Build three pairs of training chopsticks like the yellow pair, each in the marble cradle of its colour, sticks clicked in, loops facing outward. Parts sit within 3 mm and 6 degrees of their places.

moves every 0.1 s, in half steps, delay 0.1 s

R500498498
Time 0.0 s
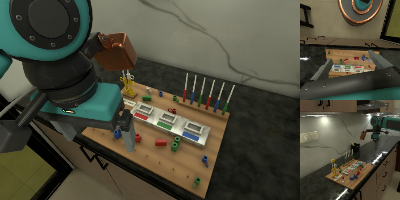C546 R471570291500600500402500522110

E502510
E509535
E517570
E525603
E530622
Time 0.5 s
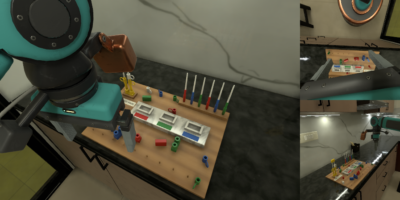C546 R471570291500600500402500522110

R498498498 E530623
E526604
E517569
hold
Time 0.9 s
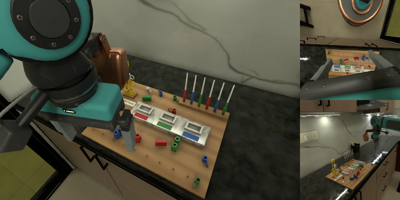C546 R471570292500600500402500522110

hold
hold
hold
hold
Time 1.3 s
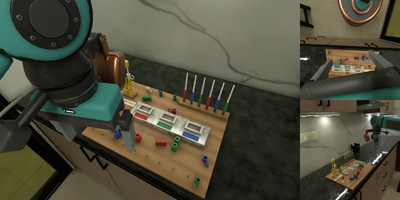C546 R471570292500600500402500522110

hold
R497502503500502500460
R494506511500506500460
R489520531500516500460
R484534553500528500460
R478552576500538500468
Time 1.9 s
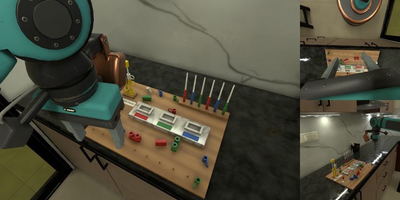C546 R471570293500600500403500524070

R474564592500546500500
R473576598502550499500
R471584597502550499500
R473594588502546499500
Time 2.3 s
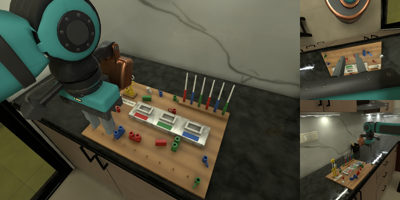C546 R467580306500600499411500545030

R474604581502540499500
R476610574502538499500
R476612571501536502500
R479612567501536501500
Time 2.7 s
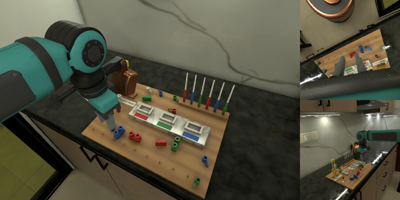C546 R463599323501600499428501569030

R483612566501532501500
R482606556501528498500
R486596542501522498500
R489576526501514498500
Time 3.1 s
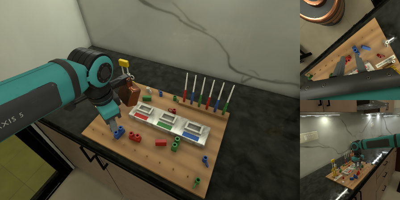C546 R459619335500600499443500582030

R495556516502508501500
R498532508502504501500
R498516503
hold
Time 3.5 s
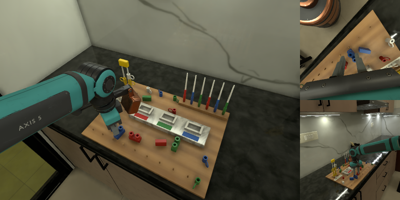C546 R458630339500600500449500586030

R498500499
hold
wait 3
R498494496
hold
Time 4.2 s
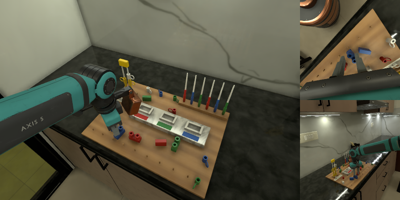C546 R458631339500600500449500586030

hold
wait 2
R500506500
R502516501
R503528499
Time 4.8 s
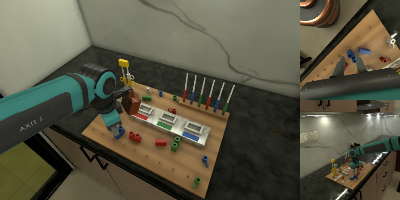C546 R458631339500600500449500586030

R501532498
R499528497
R498520499
hold
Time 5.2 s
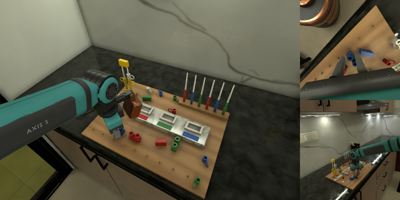C546 R458636339500600500449500586030

hold
hold
R499498497500502500470
hold
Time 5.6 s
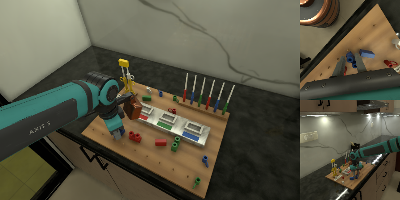C546 R458638339500600500449500586030

hold
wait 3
R498492499
R501480498
R505454499501504498500
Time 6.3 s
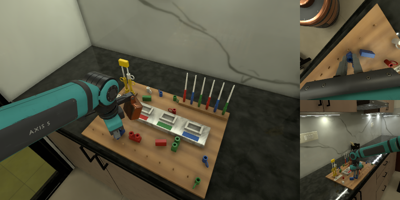C546 R458638339500600500450500587017

R519430499501510498500
R547422502502528497500
R579432505503548495500
R604452507504564493500
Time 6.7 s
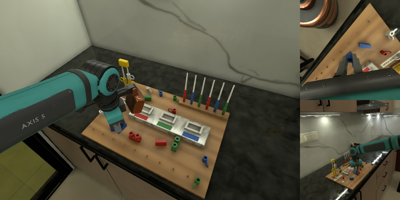C546 R461628339501600501455500589017

R616468506505572493500
R621478506506574493500
R623480507507574493500
R622480507508574492500
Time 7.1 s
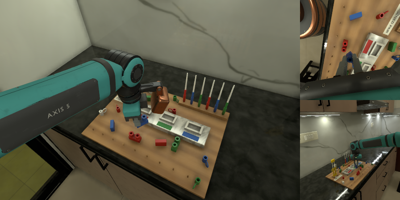C546 R483621341505600503500497600017

R623480508510574494500
R623482508511574492500
R621482508510572493500
R620484508510572494500
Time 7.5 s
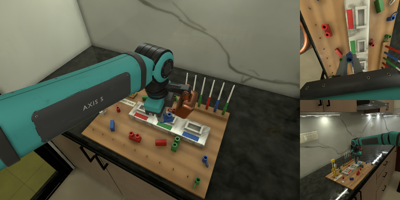C546 R502619342509599505537492592017

R615488506512570496500
R597514507512560497500
R575538504510546497500
R542552502506526497500
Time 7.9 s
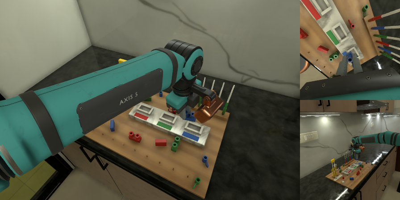C546 R524618344514599507574485566017

R521548500501514498500
R503532500
R498518499
hold
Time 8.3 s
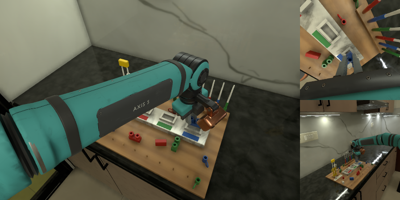C546 R528626344515599507579484559017

hold
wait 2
R498502499
R498506499
R498508499
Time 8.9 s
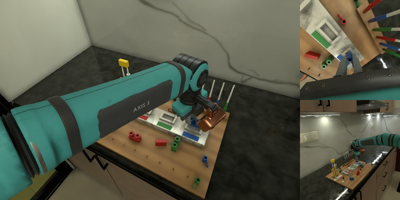C546 R528627344516599507579484559017

R497506498
R494504498
hold
R494498498500500503500
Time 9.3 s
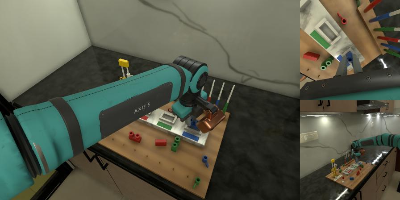C546 R528629344515599506579484559017

R494498498498500509500
R496500499494500515500
R497500500490500520500
R499504502491500523500
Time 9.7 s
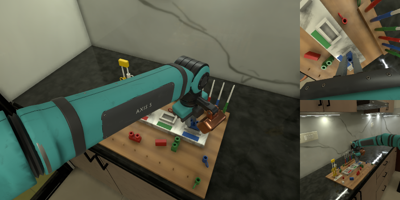C546 R528629344512599505580487559017

R499506502493500520500
R499510502495502514500
R499512502
R497510500
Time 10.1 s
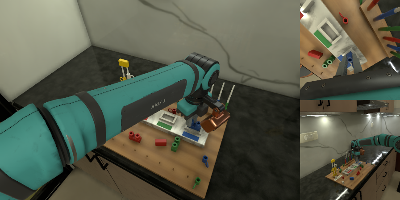C546 R528630344501600500581499559017

R497508500
hold
R496502502502500501500
hold
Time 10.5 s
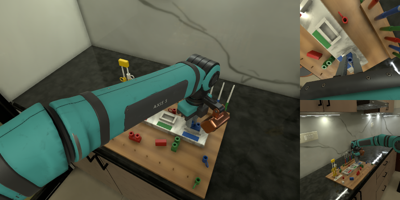C546 R528632344500600499581500559017

hold
R496500502502500501511
hold
hold
hold
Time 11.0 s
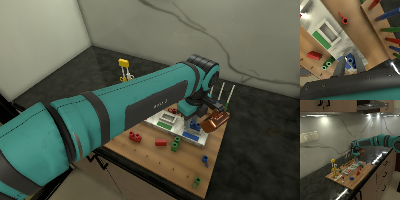C546 R528632344500600499581500559028

hold
hold
hold
R498490499
R498478499
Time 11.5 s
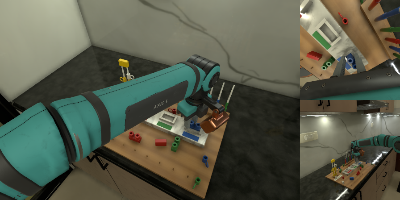C546 R528632344500600500581500559028

R498448499
R499418504
R502390521
R507376545500502500488
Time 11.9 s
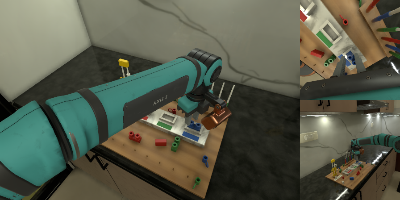C546 R528626345500600500581500559028

R511376573500504500500
R515382592500506500500
R517388603500506500500
R517400605500506500500
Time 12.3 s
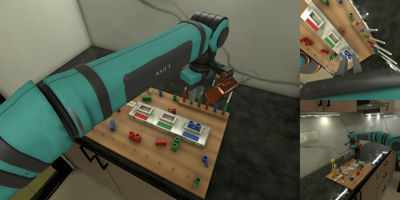C546 R530605355500600499582500557016

R516432596
R512472583503504499500
R508510556
R503530528
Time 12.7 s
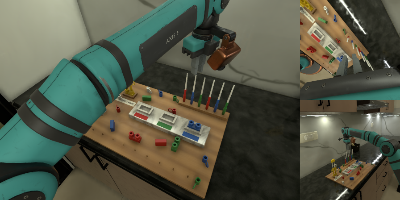C546 R533592372500600499583500555016

R499528509
R497518501
hold
hold
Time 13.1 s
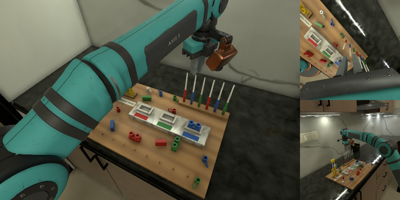C546 R534597376500600500584500554016

hold
hold
R499506497
R501518496
R502534494
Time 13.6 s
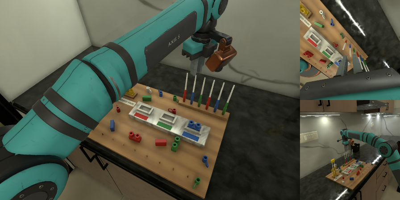C546 R534598376500600500584500554016

R499546494
R498548496
R497542498
R498528499
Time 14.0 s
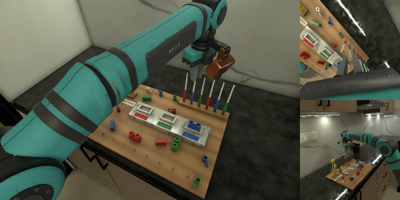C546 R535605375500600500584500554016

R498516499
R498506499
hold
hold
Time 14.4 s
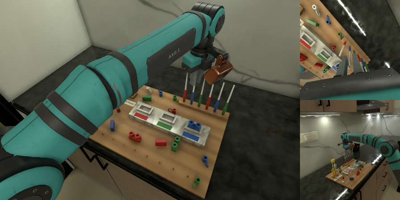C546 R535609375500600500584500554016

R497496498500500500484
hold
hold
hold
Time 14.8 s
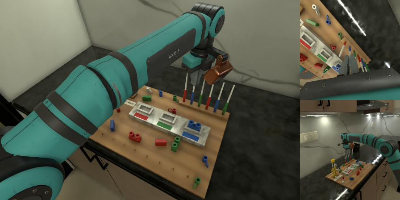C546 R535610375500600500584500554005

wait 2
R498490499
R498480499
R498456496
R497430491
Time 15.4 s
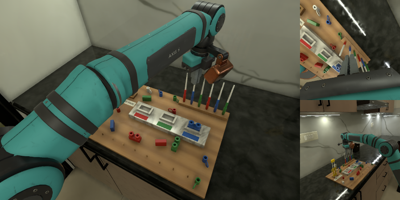C546 R535608375500600500584500554003

R498406470
R498400444
R498412411
R499430387
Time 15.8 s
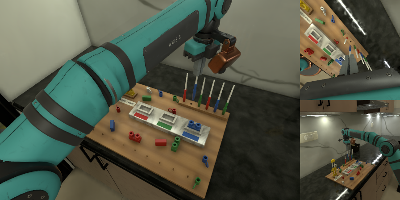C546 R535596371500600500584500554003

R499450373
R499466373
R499496392
R498526415
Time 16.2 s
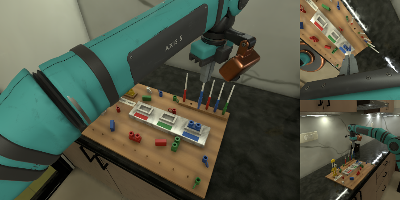C546 R535585349500600501584500554003

R497544450
R499544473
R497530491
R498516496
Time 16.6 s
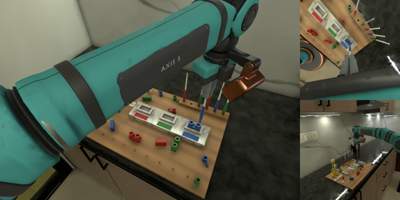C546 R535592340500600500584500554003

hold
R498498499
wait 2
R497498501
R494496501500498500500
hold
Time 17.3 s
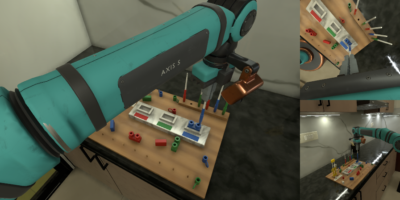C546 R535594340500600500584500554003

R494496501
hold
hold
hold
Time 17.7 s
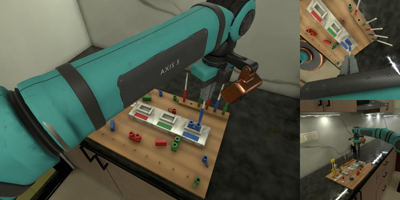C546 R535594340500600500583500555003

R497500501
R497504501502500501500
R497510501
R497516498
R497520498
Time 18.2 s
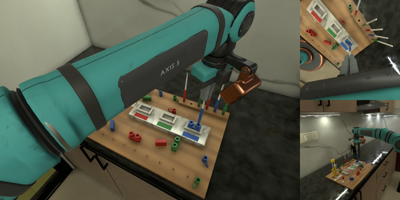C546 R534595341499600501583500555003

R497522498
R497522498
R498524499
R498524499
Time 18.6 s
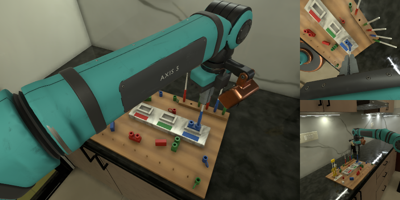C546 R534599341500600501583500555004

R498522499
R498510499
R498504499
R498500499
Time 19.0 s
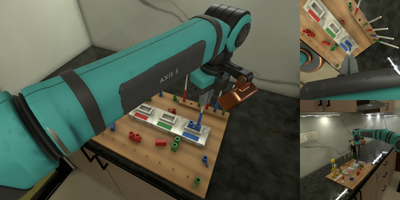C546 R534600340500600501583500555004

R498496499
hold
hold
hold
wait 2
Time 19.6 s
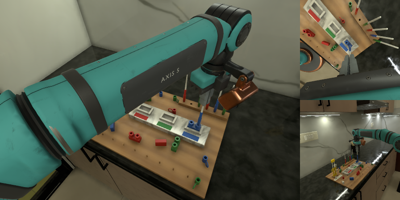C546 R534600341499600501583500555004

R497496498
hold
hold
R497496498500500500510
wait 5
R498490499
R498478499
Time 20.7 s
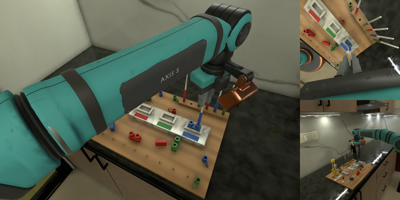C546 R534600340499600501583500555014

R498448499
R497416498
R498380496501502498500
R497372491504504501500
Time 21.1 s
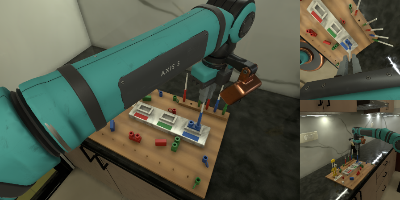C546 R534593340499600501583500555014

R498432470513514502500
R500516448523522505513
R503590431528528508500
R504620429529530510500
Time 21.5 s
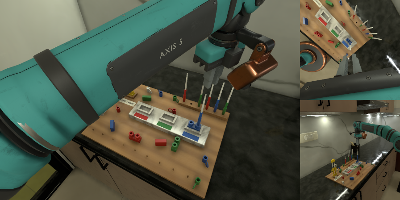C546 R534579338499600505586498551014

R504632432528528510500
R501634435528528511500
R501632434526528511500
R501630437526526511500
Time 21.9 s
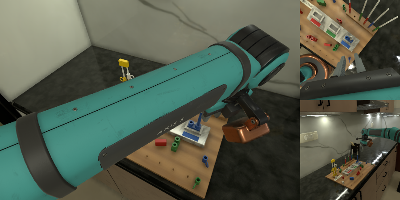C546 R535599327495597523593496536027

R502620446522522511500
R501608457516518508500
R500586471511512505500
R498562481
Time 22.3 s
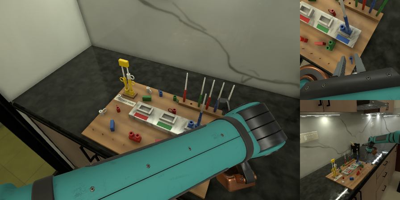C546 R536622316493592538598499521027

R498536489504502501500
R499518494
hold
R498500498
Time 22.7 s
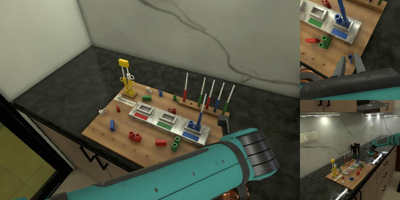C546 R536633313493590542599500517027

hold
hold
R496506499500502500500
R494516499
R494528499
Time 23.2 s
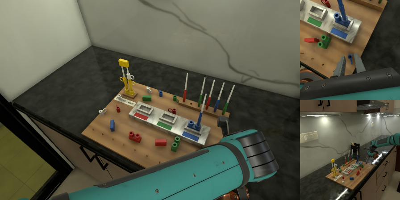C546 R536634313493591542599500517027

R496532499
R498530500
R498522498
R498512498
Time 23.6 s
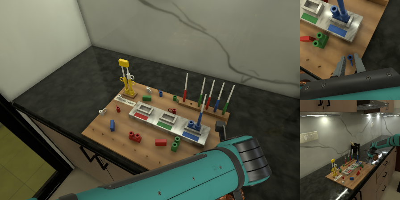C546 R536639313493591542599500516027

hold
hold
R498496500500500500473
hold
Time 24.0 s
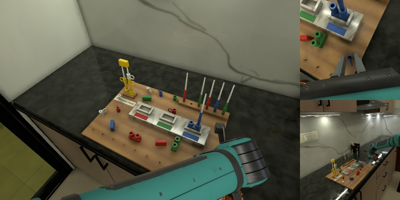C546 R536641313493591542599500516027

hold
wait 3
R498490500
R498478502498498500500
R497450506498492500500
